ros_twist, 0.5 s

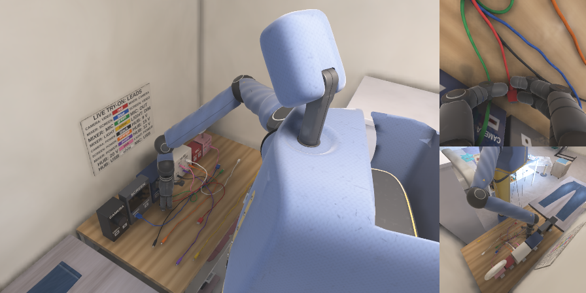R 604 -479 6, 4 0 -100, -36 93 -1, 10, tips 0 -20 158, 15 5 160, -15 19 160. Base. Camera 96 514 1234, 19 -76 -61, -96 -28 4

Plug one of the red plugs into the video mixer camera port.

twist: {linear: {x: 0.000, y: -0.001, z: 0.044}, angular: {x: 0.00, y: 0.00, z: 0.00}}
gripper: {position: 0.000}
thumb: {thumb_x: 0.000, thumb_y: 0.000, thumb_z: 0.000}
index: {index_x: 0.000, index_y: 0.000, index_z: 0.000}
middle: {middle_x: 0.000, middle_y: 0.000, middle_z: 0.000}
cmd_vel: {linear: {x: 0.000, y: 0.000}, angular: {z: 0.000}}
